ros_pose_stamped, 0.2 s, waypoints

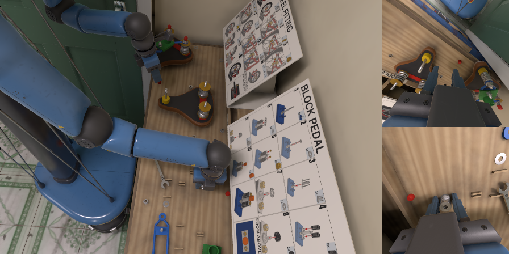R 558 -250 29, 0 -1 -100, -100 1 0, 34. L 358 119 135, 22 8 -97, -41 91 -2, 35. Base. Camera 432 -544 865, 7 52 -85, 99 3 11
right_pose: {position: {x: 0.5576, y: -0.2498, z: 0.0289}, orientation: {x: 0.705, y: -0.709, z: 0.002, w: 0.002}}
right_gripper: {position: 0.0338}
left_pose: {position: {x: 0.3583, y: 0.1185, z: 0.1350}, orientation: {x: -0.210, y: 0.971, z: 0.014, w: 0.114}}
left_gripper: {position: 0.0350}
base: {forward: 0.0000, left: 0.0000, turn_left: 0.000}

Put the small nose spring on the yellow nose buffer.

right_pose: {position: {x: 0.5577, y: -0.2498, z: 0.0289}, orientation: {x: 0.705, y: -0.709, z: 0.002, w: 0.002}}
right_gripper: {position: 0.0148}
left_pose: {position: {x: 0.3584, y: 0.1186, z: 0.1350}, orientation: {x: -0.210, y: 0.971, z: 0.014, w: 0.114}}
base: {forward: -0.0001, left: 0.0000, turn_left: 0.000}
